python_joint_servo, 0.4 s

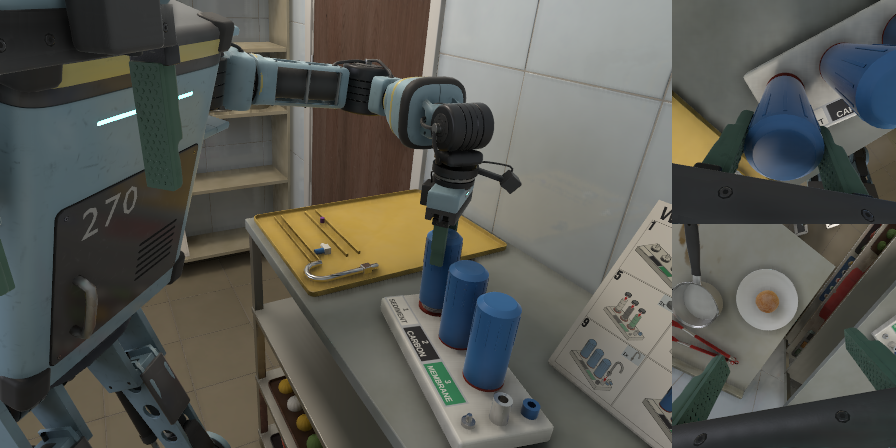R joints 15 134 30 119 140 -86 41, 320 -290 431, 0 0 -100, 0 100 0, 110. L joints 97 50 -83 104 -97 91 44, 477 261 147, 0 0 -100, -17 -99 0, 57. Torso joints 473. Base. Camera 500 -466 536, -25 86 -44, 95 30 4
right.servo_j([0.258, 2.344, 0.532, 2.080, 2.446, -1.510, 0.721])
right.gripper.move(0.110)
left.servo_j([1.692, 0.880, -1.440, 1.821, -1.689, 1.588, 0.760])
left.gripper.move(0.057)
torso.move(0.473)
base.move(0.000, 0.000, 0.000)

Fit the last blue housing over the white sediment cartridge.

left.servo_j([1.686, 0.878, -1.444, 1.821, -1.697, 1.583, 0.727])
left.gripper.move(0.048)
